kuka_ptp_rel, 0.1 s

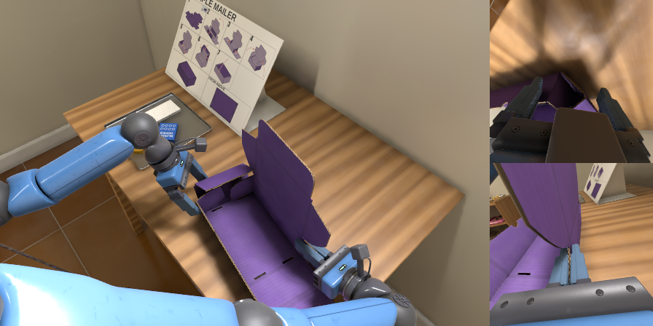R joints 23 31 34 68 -105 61, 534 -191 55, 0 98 -22, 100 0 -1, 6. L joints -15 -8 117 14 -87 152, 433 67 60, 29 -33 -90, 71 71 -3, 94. Torso joints 657. Base. Camera 203 -388 774, 41 49 -77, 76 -64 0

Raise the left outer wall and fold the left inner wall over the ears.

R: GRIP(0.0)
L: PTP_REL {A1 0.14, A2 0.59, A3 -0.31, A4 0.05, A5 -0.31, A6 -0.06}
L: GRIP(94.0)
